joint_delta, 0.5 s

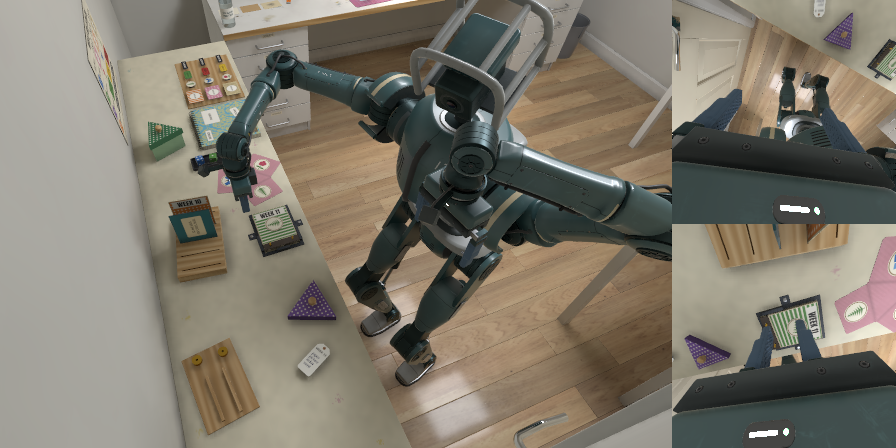R joints 97 61 -102 101 -88 83 55, 460 -314 165, 0 1 -100, -26 -97 -1, 33. L joints -6 135 51 111 -33 101 -129, 279 215 481, 0 0 -100, 0 -100 0, 110. Torso joints 415. Base. Camera 706 493 1114, -35 -50 -79, -83 55 2

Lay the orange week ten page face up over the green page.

R501393531146535553287500
